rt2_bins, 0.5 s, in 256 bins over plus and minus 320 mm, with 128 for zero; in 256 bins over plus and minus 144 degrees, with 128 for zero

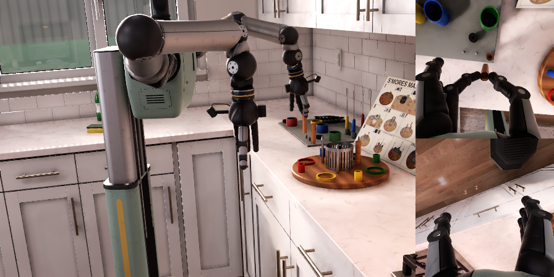R 338 -357 193, 0 0 -100, 0 100 0, 126, tips 0 -75 145, 23 74 147, 0 74 147, -23 74 147. L 516 379 140, 18 9 -98, 31 -95 -4, 12, tips 0 16 144, 23 -80 144, 0 -14 146, -23 -89 140. Base. Camera 449 -1605 573, -16 95 -26, 99 15 -7

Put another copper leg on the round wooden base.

0 128 128 128 128 128 128 0 128 128 128 128 128 128 128 128 128 128 128 128 133 76 143 128 128 112 255 128 128 128 128 128 128 128 128 128 128 128 128 128 128 128
